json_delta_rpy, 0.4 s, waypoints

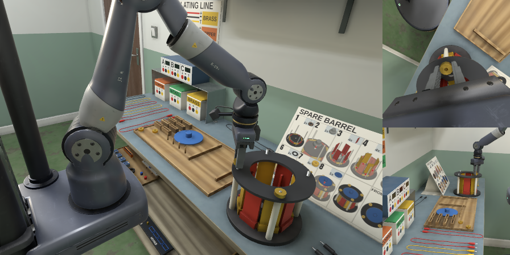R 417 -182 202, 0 -1 -100, 65 76 0, 29. Base. Camera -73 -557 605, 56 70 -45, 79 -61 4

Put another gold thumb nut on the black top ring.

{"arm": {"position": {"x": -0.3, "y": -0.1, "z": -8.5}, "grip": 0.00}, "base": {"forward": 0.0, "left": -0.1, "turn_left": 0.0}}
